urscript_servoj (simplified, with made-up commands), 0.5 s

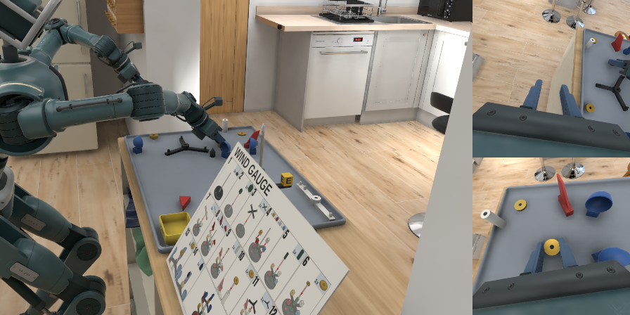R joints 102 17 -114 84 -118 48 70, 631 -20 852, 65 17 -74, 26 -97 0, 29. L joints 137 69 -122 138 -110 70 72, 433 250 967, 68 0 -74, 0 -100 0, 36. Torso joints 268. Base. Camera 195 -1390 1450, 31 86 -41, 95 -32 4
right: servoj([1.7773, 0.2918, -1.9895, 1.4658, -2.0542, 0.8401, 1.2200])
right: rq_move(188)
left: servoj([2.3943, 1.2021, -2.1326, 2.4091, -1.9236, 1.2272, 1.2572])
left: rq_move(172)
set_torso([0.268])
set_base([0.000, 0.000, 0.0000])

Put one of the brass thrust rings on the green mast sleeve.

right: servoj([1.7990, 0.2957, -1.9752, 1.4720, -2.0281, 0.8617, 1.2061])
right: rq_move(254)
left: servoj([2.3952, 1.2028, -2.1323, 2.4099, -1.9230, 1.2280, 1.2571])
